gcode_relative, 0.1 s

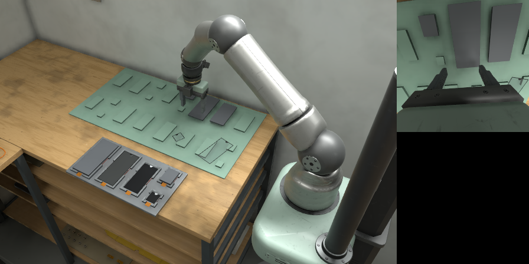R 563 -246 62, 0 1 -100, -100 1 0, 77. Base. Camera -19 728 990, 36 -63 -69, -87 -49 -1

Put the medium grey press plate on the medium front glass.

G91 G1 X-3.9 Y-15.2 Z-0.2
